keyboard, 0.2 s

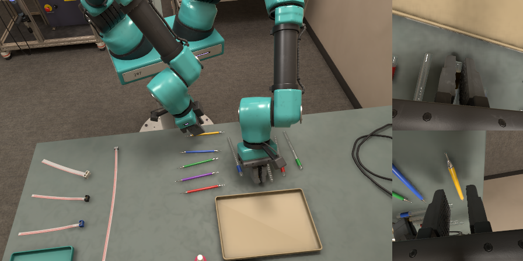R -20 674 522, 40 92 4, -9 -1 100, 24. L 149 699 361, 10 87 -48, -98 0 -19, 10. Camera 719, -3 80 60, 100 4 0

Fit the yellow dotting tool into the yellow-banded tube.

R> a1 f4 s1 x1 L> x9
